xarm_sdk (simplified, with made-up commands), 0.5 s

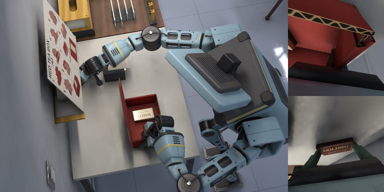R 771 -367 816, 38 -36 -85, 69 73 0, 100. L 529 83 826, 50 0 -87, 0 100 0, 9. Base. Camera 566 789 2468, -5 -51 -86, -98 17 -5
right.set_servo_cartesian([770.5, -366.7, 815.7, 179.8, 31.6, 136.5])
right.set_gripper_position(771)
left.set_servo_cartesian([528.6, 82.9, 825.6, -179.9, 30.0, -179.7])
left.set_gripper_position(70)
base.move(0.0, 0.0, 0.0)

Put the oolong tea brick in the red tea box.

right.set_servo_cartesian([739.0, -350.8, 880.7, 179.8, 31.8, 145.3])
right.set_gripper_position(718)
left.set_servo_cartesian([528.7, 82.9, 825.7, -180.0, 30.3, -179.7])
left.set_gripper_position(50)
base.move(0.1, 0.0, 0.0)
